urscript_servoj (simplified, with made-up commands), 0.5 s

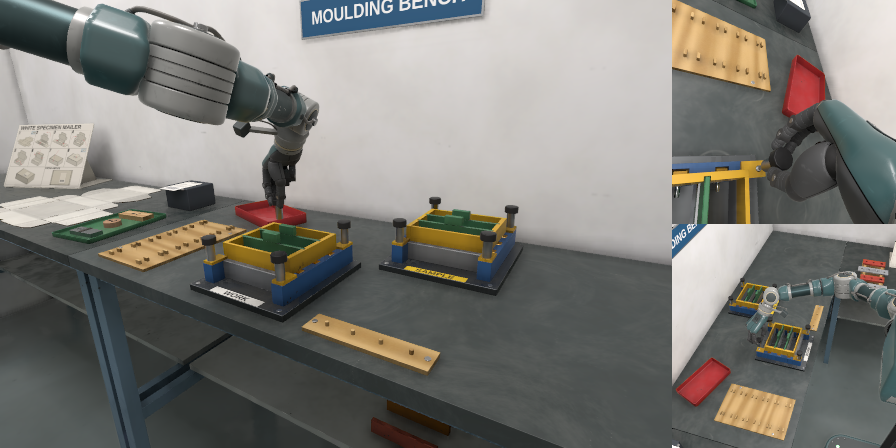R joints 60 48 -69 72 101 -55 -50, 613 -215 127, -1 1 -100, 49 87 0, 20, tips 15 27 124, 24 61 125, 6 63 125, -10 43 56, -22 42 50. Torso joints 790. Base. Camera -40 -820 347, 79 54 -30, 56 -83 -3
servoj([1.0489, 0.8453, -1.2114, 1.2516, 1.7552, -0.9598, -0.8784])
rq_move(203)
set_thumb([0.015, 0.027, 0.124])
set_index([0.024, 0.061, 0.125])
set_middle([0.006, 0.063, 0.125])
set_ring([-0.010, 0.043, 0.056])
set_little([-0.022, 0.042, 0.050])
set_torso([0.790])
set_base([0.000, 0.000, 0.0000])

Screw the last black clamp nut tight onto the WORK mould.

servoj([1.0261, 0.8368, -1.2060, 1.2355, 1.7561, -0.9380, -0.9025])
rq_move(242)
set_thumb([0.018, 0.047, 0.118])
set_index([0.022, 0.050, 0.122])
set_middle([0.006, 0.054, 0.121])
set_little([-0.021, 0.042, 0.050])
set_base([0.000, 0.000, 0.0001])
